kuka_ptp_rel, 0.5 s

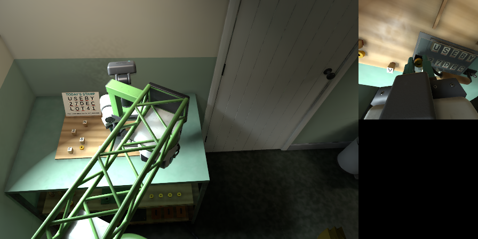R joints -3 63 -98 125 63 -100 72, 528 373 88, 0 0 -100, 84 -55 1, 24. Torso joints 500. Base. Camera -98 -224 1266, 57 21 -79, 41 -91 6

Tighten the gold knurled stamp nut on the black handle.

PTP_REL {A1 -0.14, A2 0.94, A3 -0.52, A4 0.13, A5 0.47, A6 0.84, A7 -4.76}
GRIP(38.7)
